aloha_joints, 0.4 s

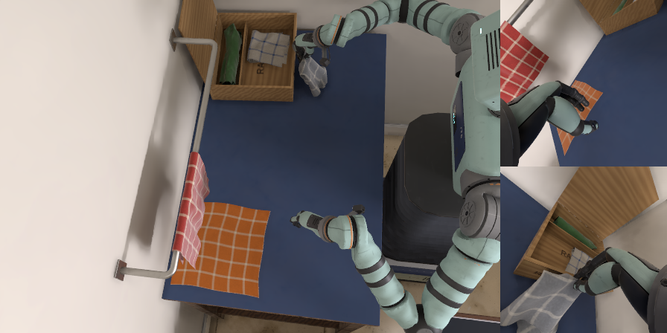R joints 35 54 -18 120 70 -122 102, 506 -314 140, 3 -6 -100, 92 -39 5, 0, tips 11 31 105, 19 41 105, 3 44 106. L joints 22 48 -9 132 73 -99 55, 449 231 132, 8 -3 -100, -94 34 -8, 30, tips 13 -18 104, 18 -61 105, 3 -61 105. Torso joints 226. Base. Camera 453 565 1364, 13 -37 -92, -99 -12 -9
[0.385, 0.841, -0.156, 2.296, 1.272, -1.733, 0.960, 0.37, 0.013, -0.018, 0.104, 0.018, -0.061, 0.105, 0.003, -0.061, 0.105, 0.602, 0.940, -0.315, 2.090, 1.216, -2.125, 1.774, 0.00, 0.011, 0.031, 0.105, 0.019, 0.041, 0.105, 0.003, 0.044, 0.106, 0.226, 0.000, 0.000, 0.000]

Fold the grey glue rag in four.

[0.385, 0.841, -0.156, 2.296, 1.272, -1.733, 0.960, 0.37, 0.013, -0.017, 0.104, 0.018, -0.061, 0.106, 0.003, -0.061, 0.105, 0.597, 0.958, -0.290, 2.044, 1.192, -1.918, 1.492, 0.00, 0.015, 0.046, 0.099, 0.017, 0.031, 0.101, 0.004, 0.038, 0.103, 0.226, 0.000, 0.000, 0.000]
